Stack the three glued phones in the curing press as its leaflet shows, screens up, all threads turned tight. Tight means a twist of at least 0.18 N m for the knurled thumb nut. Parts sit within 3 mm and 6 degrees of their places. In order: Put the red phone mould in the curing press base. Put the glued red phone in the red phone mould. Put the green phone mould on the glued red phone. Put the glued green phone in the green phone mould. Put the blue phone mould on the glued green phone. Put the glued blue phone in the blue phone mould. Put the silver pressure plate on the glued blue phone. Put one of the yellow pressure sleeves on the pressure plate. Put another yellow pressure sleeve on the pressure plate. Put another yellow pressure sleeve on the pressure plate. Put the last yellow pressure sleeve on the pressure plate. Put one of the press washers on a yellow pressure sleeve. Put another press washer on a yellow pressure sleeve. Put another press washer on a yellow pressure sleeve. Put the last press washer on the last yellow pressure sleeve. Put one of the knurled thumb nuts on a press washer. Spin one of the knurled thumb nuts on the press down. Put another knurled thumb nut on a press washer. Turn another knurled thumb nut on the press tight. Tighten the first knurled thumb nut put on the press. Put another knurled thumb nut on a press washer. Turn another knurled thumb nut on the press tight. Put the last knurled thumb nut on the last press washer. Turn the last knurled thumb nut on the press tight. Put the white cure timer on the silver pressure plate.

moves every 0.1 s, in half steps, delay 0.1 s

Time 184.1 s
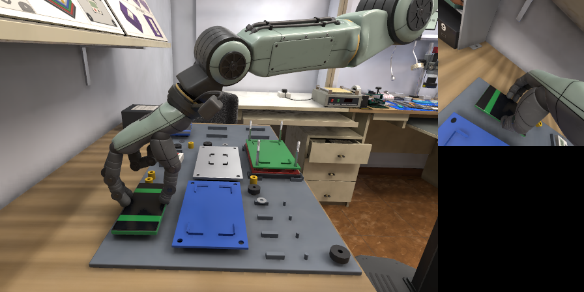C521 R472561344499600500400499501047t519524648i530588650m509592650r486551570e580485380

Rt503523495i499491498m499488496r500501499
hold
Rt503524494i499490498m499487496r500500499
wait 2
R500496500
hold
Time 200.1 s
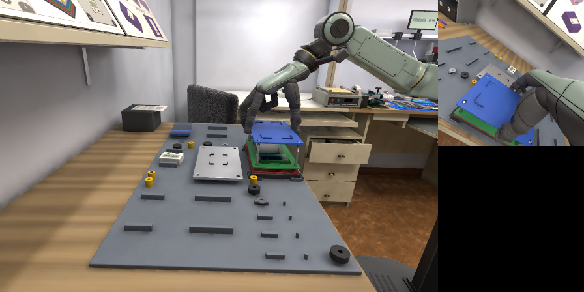C521 R536547405500600497400500502103t518496649i531619651m508618650r486552567e648519408

hold
R500510500
R501522499
R501526499
R500524500
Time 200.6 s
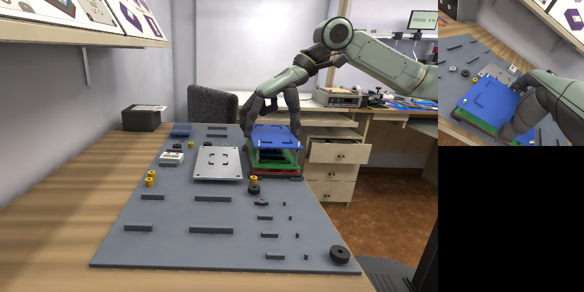C521 R536549404500600497400500502103t518496649i531618651m508618650r486552567e649519408

R500514500
Rt501522502
hold
hold
R500510500501498501500
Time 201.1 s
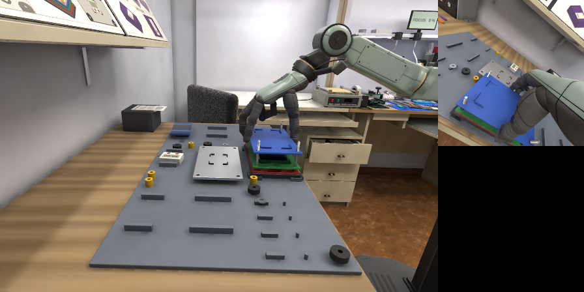C521 R536553404500600497400500502103t518496649i531618651m508618650r486552567e650519408

R500520500
R501522501501500501500
R501520501
R500514500
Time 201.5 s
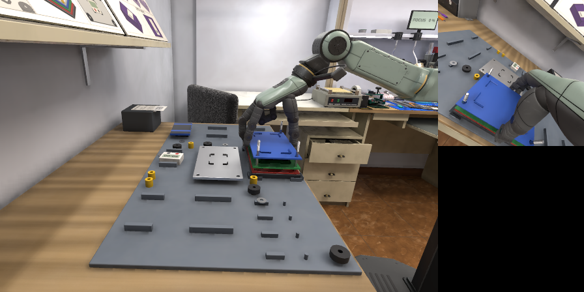C521 R536556404499600498400499502103t519496649i531618651m508618650r486552567e651519408

R500510500
hold
hold
R500500500
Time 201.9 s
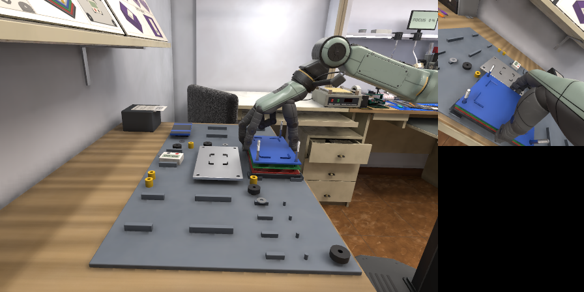C521 R536559404499600498400499502103t519496649i531618651m508618650r486552567e652519408

hold
Rt501516502i500494502m500489501
Rt500505501i500498501m500496501
Rt500499500i499500500m500501500
Ri499500500
Ri500501500
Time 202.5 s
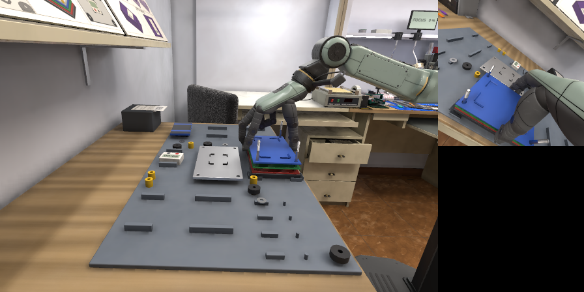C521 R536559404499600498400499502107t519494649i530619651m508619650r486552567e652519408

Rt500500501i501502500m500501500
Rt500498500i501502500m500503500
Rm500504500
Ri500501500m500502500
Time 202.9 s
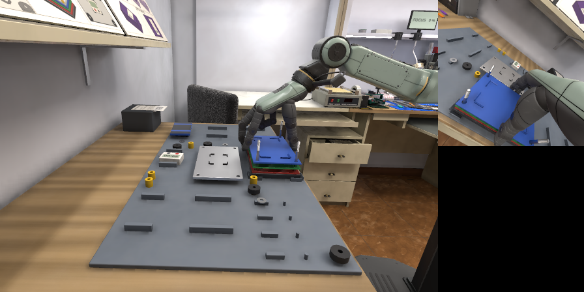C521 R536559404499600498400499502110t518492649i531621651m508621650r486552567e652519408

Rt500498500i500502500m500502500r500499504
Rt501498500i500502500r500497507
Rt501497500r500497508
Rr500499507
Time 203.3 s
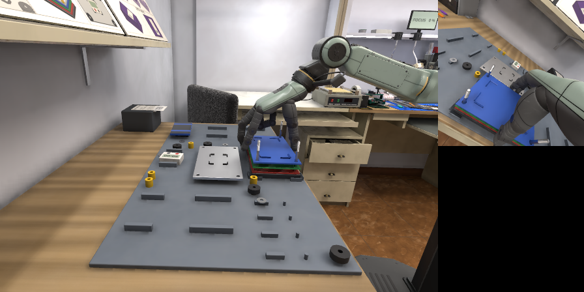C521 R536559404499600498400499502114t519490648i531623650m508624650r486549572e652519408

Rr500500505
Rt500499500r500500504
hold
hold
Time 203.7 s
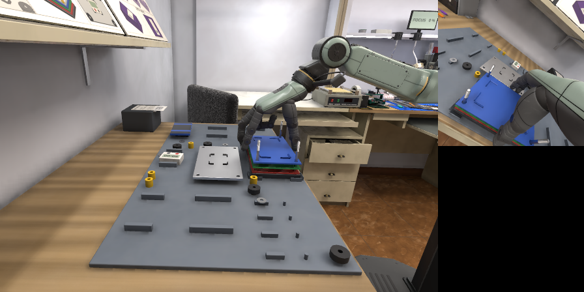C521 R536559404499600498400499502115t519488648i531623650m508624650r486548579e652519408

R500480500
R499458501t500502501i499497500m500499500
R489442509t500506501i499494500m500495500
R477434519t500508501i500492500m500492500
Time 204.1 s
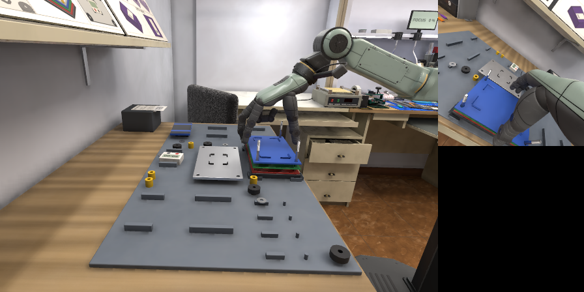C521 R536552405498600498400498502113t519490648i531621650m508623650r486548580e651519408

R455438537500498500500t500510500i500491500m500490500
R435454554t500510500i500490500m500490500
R424472566501498499500t500510500i500490500m500489500
R420486571t500510500i500490500m500489500
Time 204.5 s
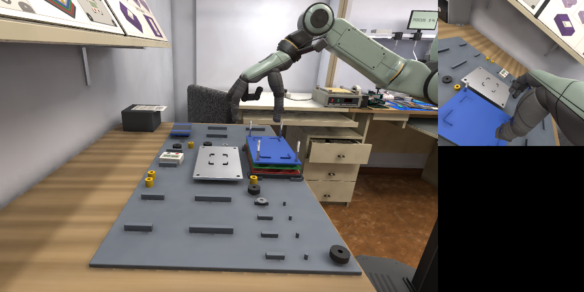C521 R525541414498600498400498501088t520503649i530608650m508611650r486548580e637518410

R419496569501498501500t500510500i500490500m500489500
R419504569501496501500t500510500i500490500m500490500
R419512569t500509500i500495500m500495500
R417516571501498501500t500502500i500496500m500495500
